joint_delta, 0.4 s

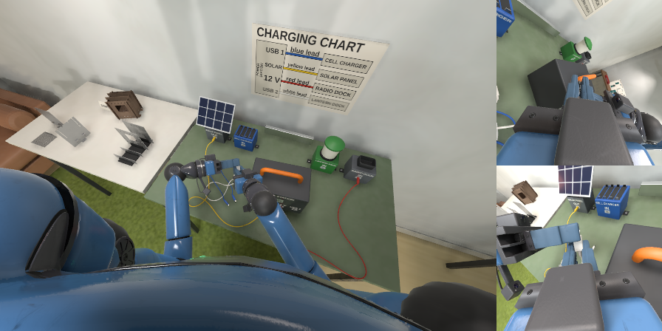R joints -44 -6 119 -9 -52 23, 460 114 203, 71 51 -47, 48 -85 -20, 15. L joints 19 -7 113 76 -83 -23, 482 128 226, 49 -85 -20, -50 -45 74, 8. Torso joints 770. Base. Camera 99 12 829, 53 9 -84, 17 -99 0

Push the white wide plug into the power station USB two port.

R500500500501500499485 L498500501499502501520 B500500500
